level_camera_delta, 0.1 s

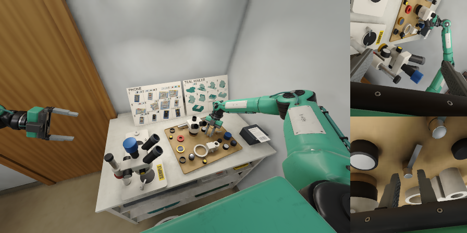R 238 656 527, -30 87 -40, 80 0 -60, 28. L -436 368 334, 83 50 23, 39 -83 39, 110. Base. Camera 695, 0 68 73, 100 0 0

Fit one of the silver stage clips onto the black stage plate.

R500501500500500500500 L500500500 B500500500
